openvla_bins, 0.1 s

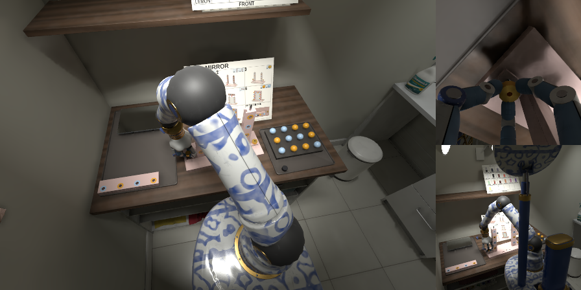R -131 34 822, 12 51 85, 89 -44 14, 19, tips 0 -16 146, 16 9 146, -15 9 146. Base. Head -10 55. Camera 756, 0 -57 -82

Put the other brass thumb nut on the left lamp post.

128 129 129 128 124 122 7 128 128 128 128 128 128 128 128 128 128 128 128 128 128
